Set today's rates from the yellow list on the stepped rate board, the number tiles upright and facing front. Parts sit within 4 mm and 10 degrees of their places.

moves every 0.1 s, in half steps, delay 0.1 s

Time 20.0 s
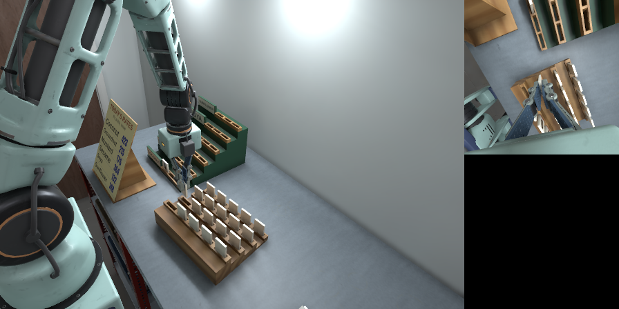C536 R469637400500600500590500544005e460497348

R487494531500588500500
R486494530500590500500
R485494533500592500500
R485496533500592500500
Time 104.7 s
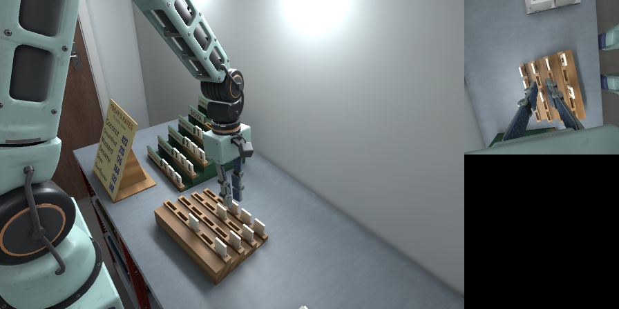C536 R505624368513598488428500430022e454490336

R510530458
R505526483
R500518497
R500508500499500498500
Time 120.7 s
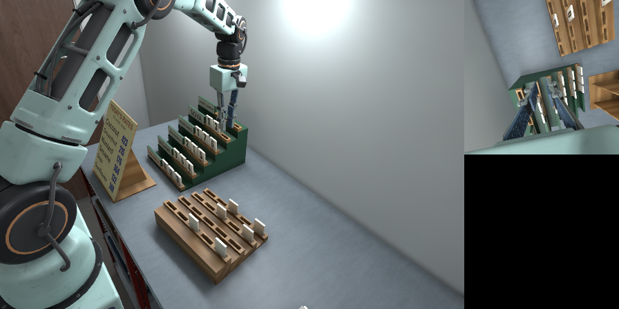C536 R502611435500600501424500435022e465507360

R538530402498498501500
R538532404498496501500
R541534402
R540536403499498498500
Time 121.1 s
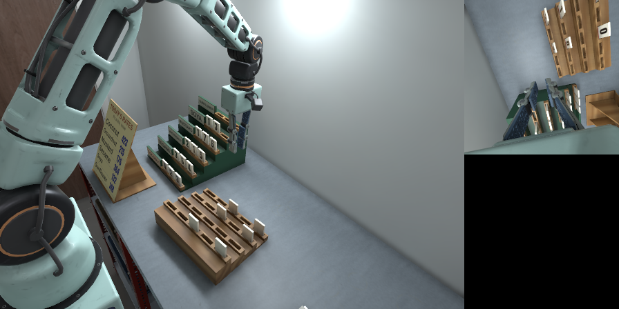C536 R511618413499600500426500433022e468502350

R538538404499496498500
R538542404
R538544407500498500500
R538546410500496500500e533504468
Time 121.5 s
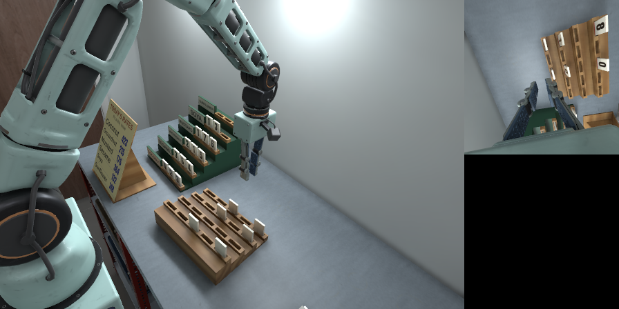C536 R519626392500600500427500431022e472501343

R534546418e536508471
R529546428
R516540456500498500500
R507528484
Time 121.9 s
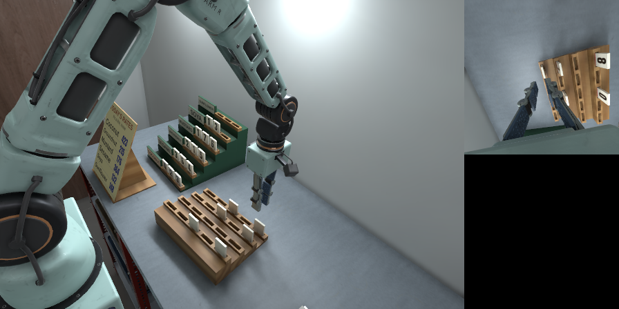C536 R525636376500600501429500430022e478502339

R502518496
R500510500
hold
hold
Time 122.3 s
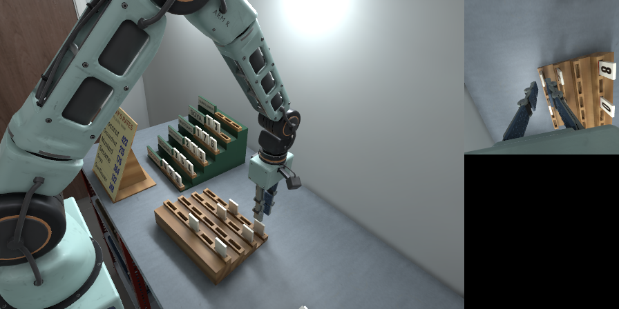C536 R526640374500600501429500429022e480504339

hold
R497516500
R494534499
R494548499
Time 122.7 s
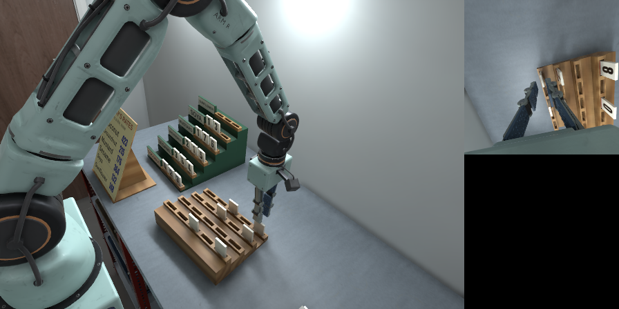C536 R525644374500600500429500429022e482506340

R498550501
R500540500
R500522500499500498478
R498508501
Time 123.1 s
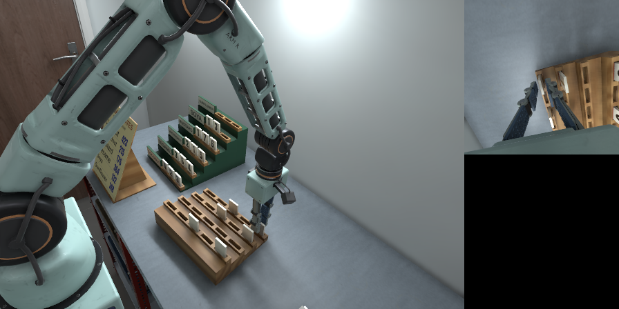C536 R525652374500600500429500430021e485510344

R498504501500500500500
hold
hold
hold
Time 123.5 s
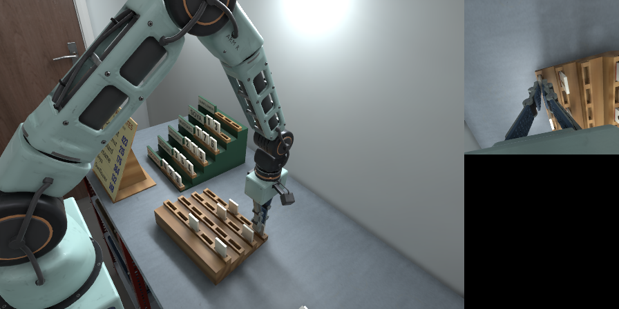C536 R525653374500600500429500430005e485511344

R500496500
R500486500
R498472504500498500500
R492456525500490500500
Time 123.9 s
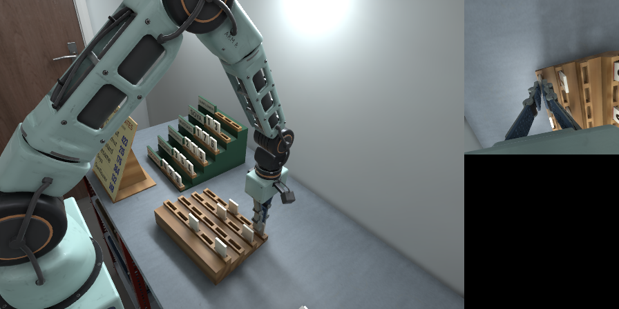C536 R525650374500600500429500429005e485510343

R484444550500478500500
R478444567500450500500
R473450574500424500500
R474456573500412500500e497498497
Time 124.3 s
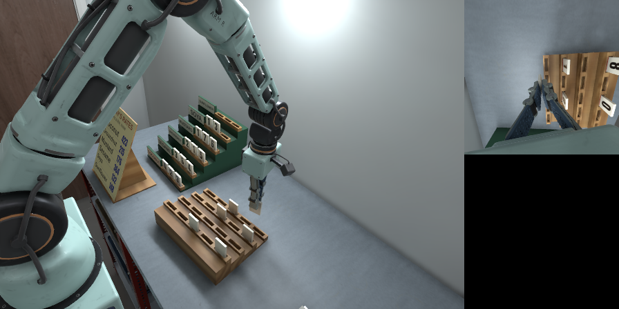C536 R521639386500600500451500413005e479505343

R476458571500408500500
R479460569501406502500
R477462567501406502500
R476464569501408502500
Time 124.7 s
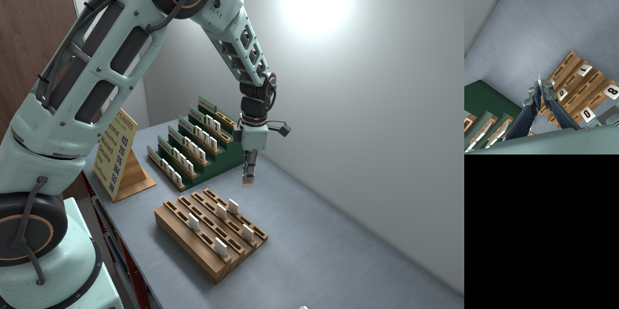C536 R515629403500600500528500404005e479505344

R476464569500408500500
R476464569500408500500
R477464570501406502500
R476464569501406502500
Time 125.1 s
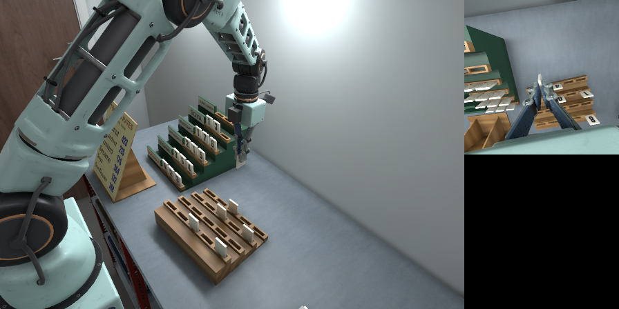C536 R511622416500600499578499437005e480508346

R476464571503406500500e516526520
R476466569502408499500
R477466570502408499500
R475466574501408502500
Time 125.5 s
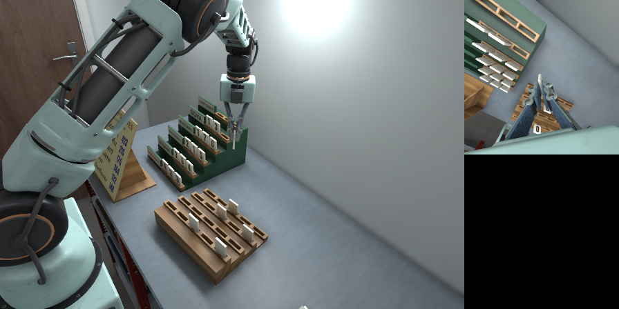C536 R506614431500600500600500504005e483513351

R472466580501410502500
R472472580502430499500
R474480573502456499500
R482496548500478500500
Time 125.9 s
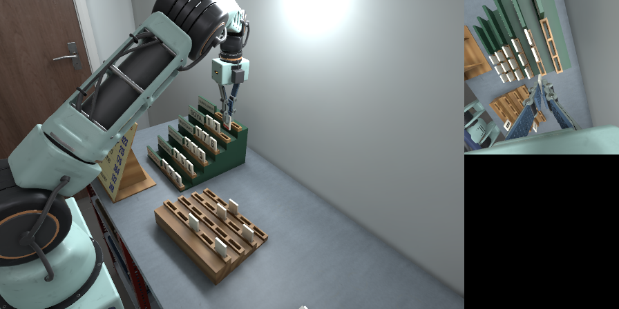C536 R499606450500600500580500560005e482525365

R494512521
R499514506503498500500
R500510500
R500506500
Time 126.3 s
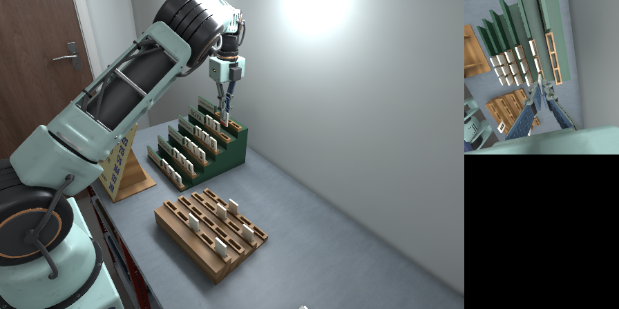C536 R498609453500600500577500563005e481527368

R500504500
hold
hold
hold
R503510495
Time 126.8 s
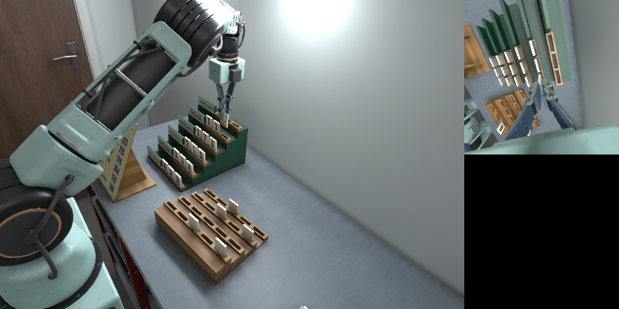C536 R498609453500600500578500563005e482527368

R504520492500502500500
R502524493
R502522499
R500528500
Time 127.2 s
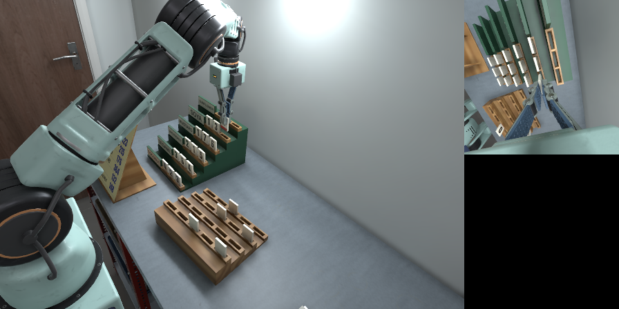C536 R499613452500600500578500562005e482527367

R500534500
R498532501
R498526501
R500520500e508510501
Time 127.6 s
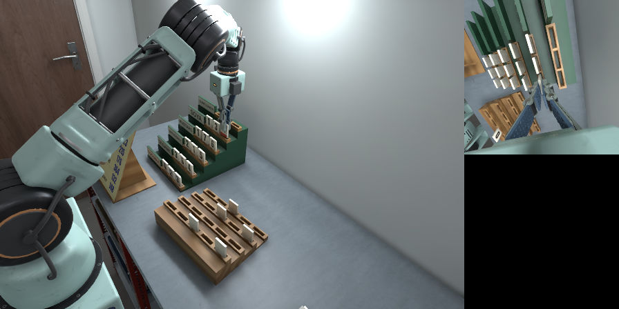C536 R499619452500600500578500562005e483530368

R502514499500500500516e507508499
Re503504500
hold
hold
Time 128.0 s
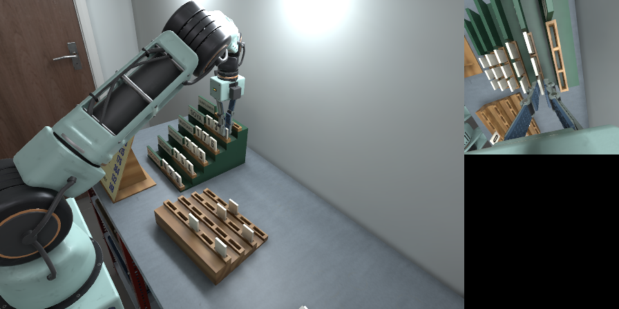C536 R499623452500600500578500562019e484531368

R500498500
R500486500
R500470497
R503446487500506497500
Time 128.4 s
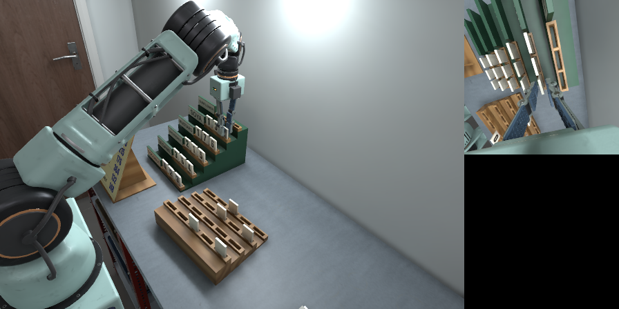C536 R499622452500600500578500562022e484531368

R506430472502516496500
R512444441505542493500
R516472415510570490500
R518494408511586488500
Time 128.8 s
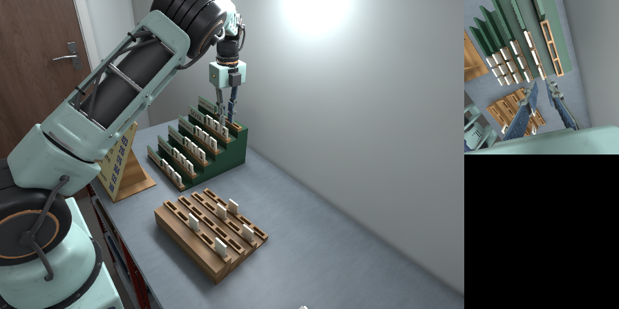C536 R500609445503600502587496549022e482519360

R516506415511590488500e459430443
R518514418511594486500e452442457
R518516418511592486500
R515518421511592486500
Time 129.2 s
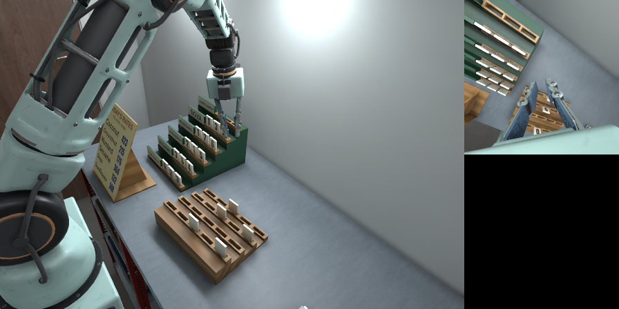C536 R505610424519598506595483475022e470500344

R515522421510592487500
R515524421511594486500
R515526421511594486500
R515526421511592486500
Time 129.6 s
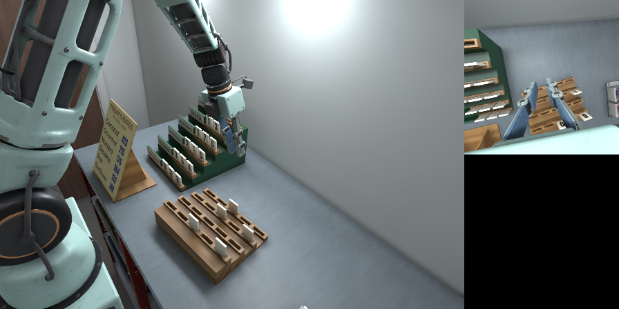C536 R508615406530595498554481418022e460495343

R516528422511592486500
R515530421511596486500e494504512
R514532422511594486500
R514534419511594486500
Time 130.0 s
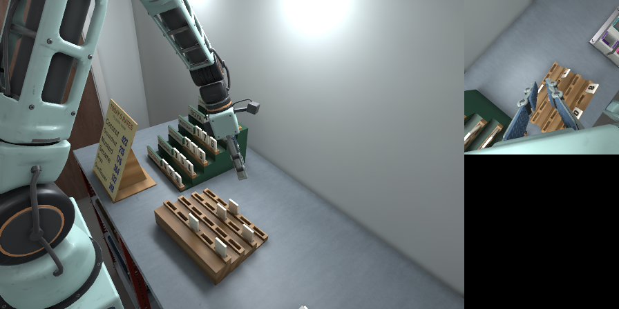C536 R511621389534593484487488402022e458495346

R514538419511590486500
R514542422508568488500
R514544429506546492500
R509538454503524495500
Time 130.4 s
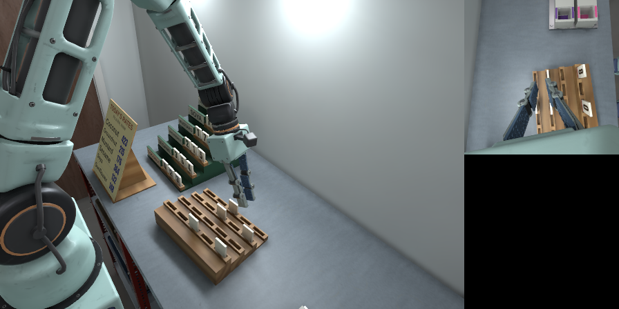C536 R514629373530592473437498423022e459497348

R502530480
R499518496
R500510500
hold
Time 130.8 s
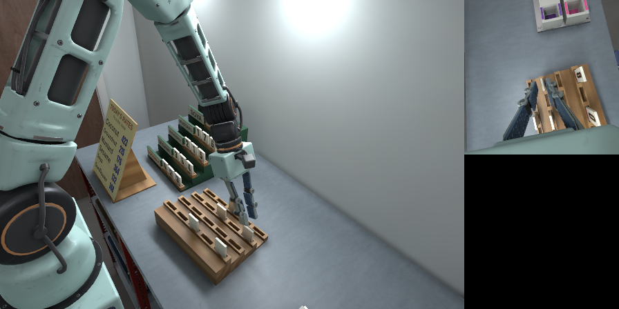C536 R515636367529591471429500430022e461499351

hold
hold
R501516502
R500534503
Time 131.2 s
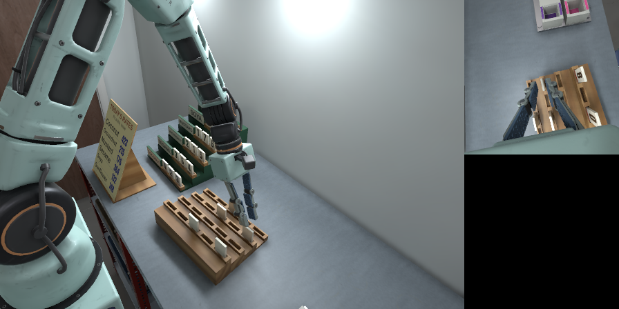C536 R515638367529591471429500430022e462500352

R500546503
R500550500
R500538500e518522519
R500524500501500502478e515514509
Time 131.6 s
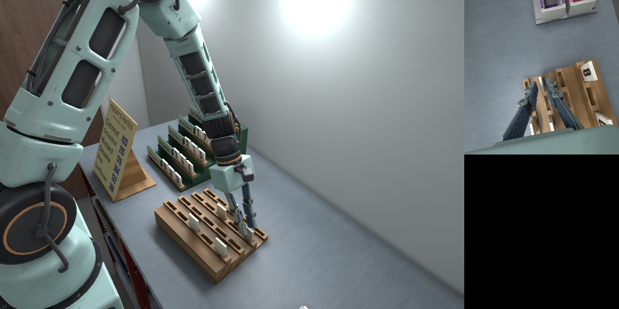C536 R515647367529591471429500430022e464505358

Re505504503
R499502498
hold
hold
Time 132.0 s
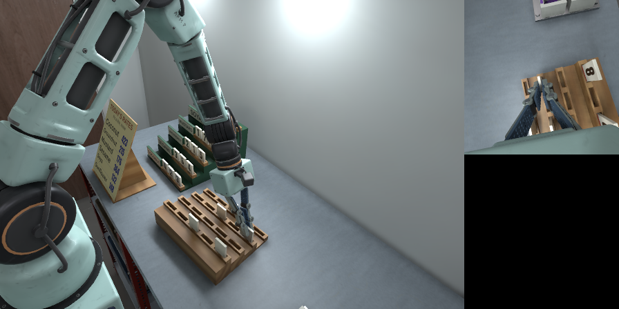C536 R515648367528592471429500430005e466507359

hold
R500498500
R500486500
R499474506500498500500
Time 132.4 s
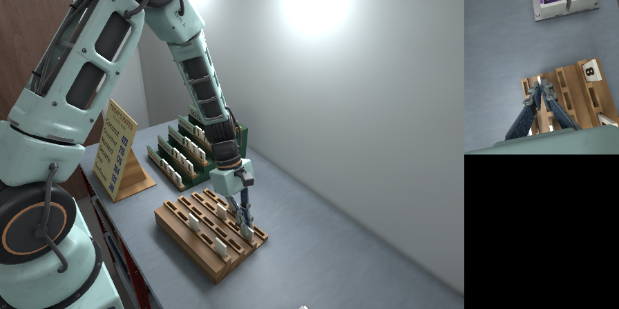C536 R515647367528592471429500430005e466506358

R495458525500494500500
R492448550499486498500
R488448574497468500500
R485450589500448500500
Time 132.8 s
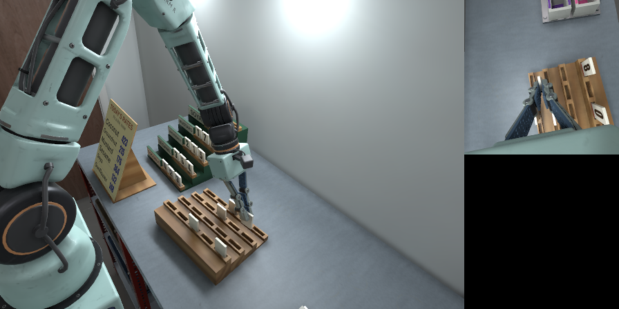C536 R513637377532591475439500421005e461501355

R486452594500428500500
R485454592500414500500
R485456592501410502500
R485456592501410502500e501480458
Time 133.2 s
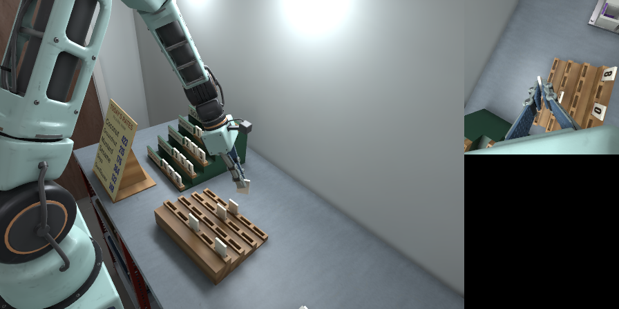C536 R510627398541591497495499400005e456496349

R485458589501412502500e513486459
R485458592503410500500e521490462
R483458594503410500500e536498465
R483460594501408502500e557510466
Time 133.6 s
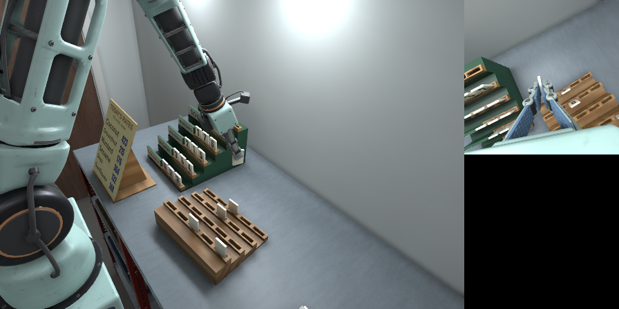C536 R506617418533591524559499419005e461494341

R483462594501410502500e578524470
R483460596501408502500e598540472
R482460595501408502500e610560483
R482460595503406500500e610580498
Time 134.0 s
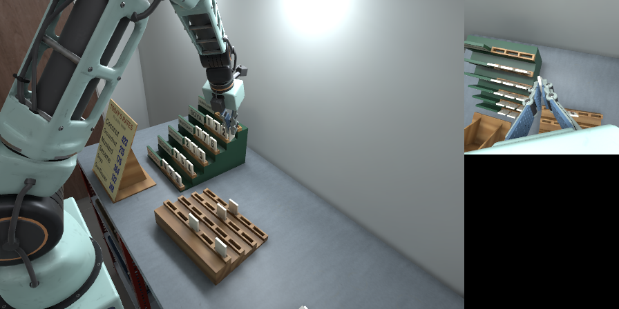C536 R502609439511592538597499474005e480503336

R482462595503408500500
R483464594503412500500
R482468595503420500500
R482474592503430500500
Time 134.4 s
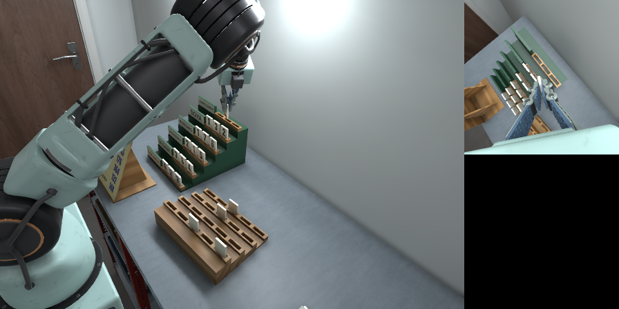C536 R499600459484591537592500539005e496524347

R483484586502450499500
R483494581500470497500
R487508557500484497500
R493522526
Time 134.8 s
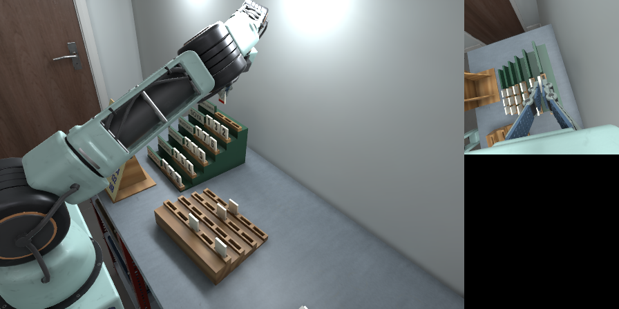C536 R495599475474592531578500562005e489540369

R501518504
R502510499
R498506501
R498504501
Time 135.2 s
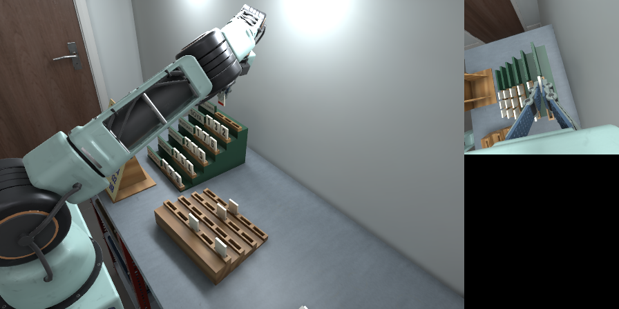C536 R496602476475591532578500562005e490541369

R500502500
hold
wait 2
R497518497
R496536495
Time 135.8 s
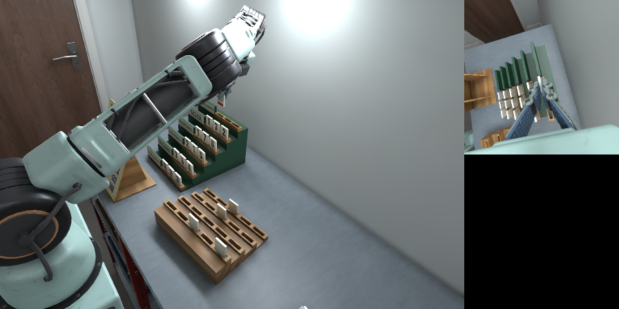C536 R496602476475591532578500562005e490541369

R500544497
R502538499
R500534500
R500526500
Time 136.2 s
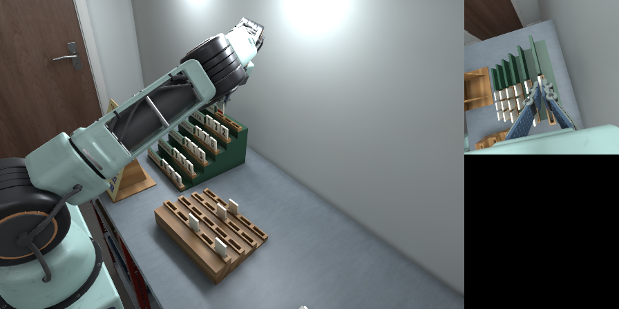C536 R495610475475591532578500562005e492543368

R500520500e507514499
R500514500500500500516
hold
hold
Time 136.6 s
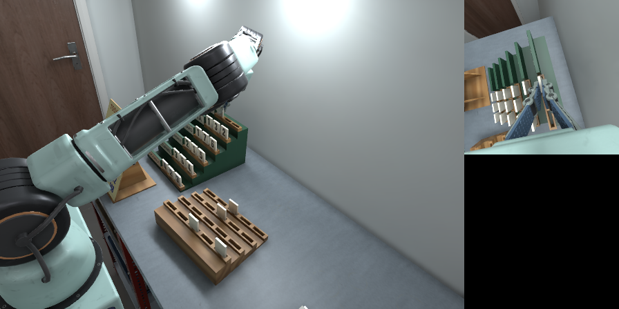C536 R495615475475591532578500562010e493546368

hold
R500498500
R500486500
R502468499500502500500
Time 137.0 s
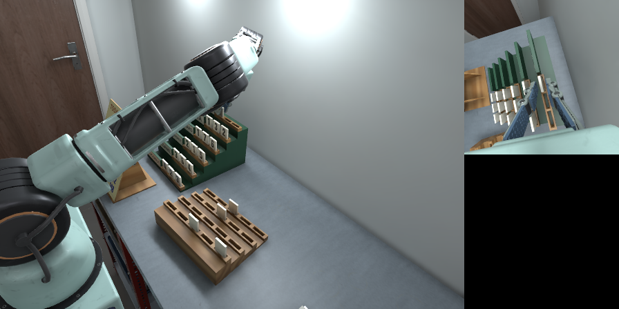C536 R495615475475591532578500562022e493546367

R501442492500506500500
R500424482500514500500
R506436459500534500500
R509462438498554501500
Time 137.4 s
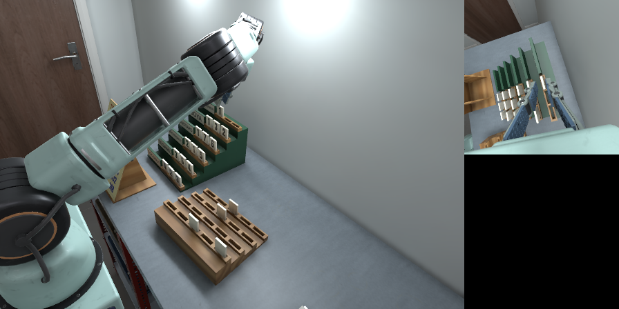C536 R495602473478591534583499555022e493533360

R512484423498570501500
R511504421498582501500e464394418
R509522416498592501500e435396439
R510532414498594501500
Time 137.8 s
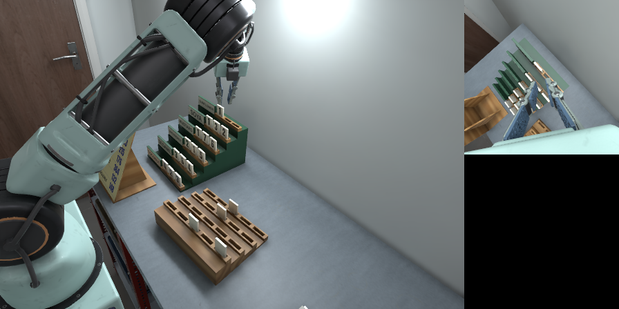C536 R498600456500591541600499502022e486510342

R510534417498594501500
R511536421497594500500
R512540420496598501500
R511542421498596501500e440486531
